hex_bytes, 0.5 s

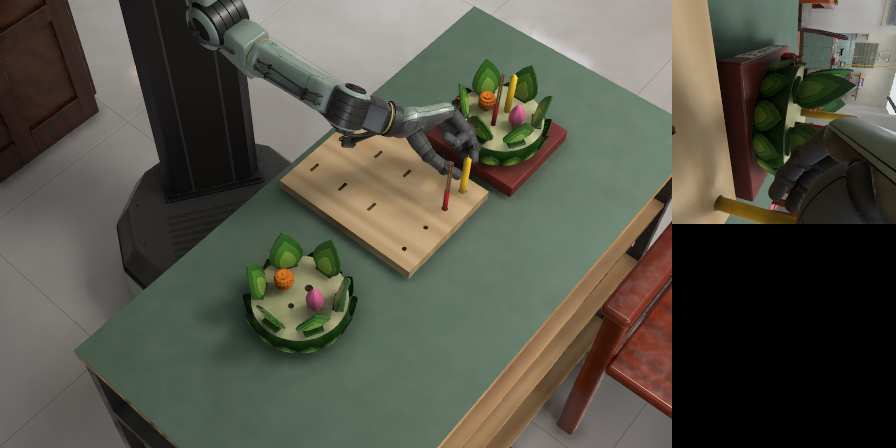R 228 1381 1128, 65 57 -49, 60 0 80, 26, tips 20 33 149, 31 78 150, 8 78 150, -13 48 79. Base. Camera 1480, -1 81 58, 100 1 0

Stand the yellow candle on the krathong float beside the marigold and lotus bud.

80C7FB870800800800F0A80385880180178680280078D802800800800800800800
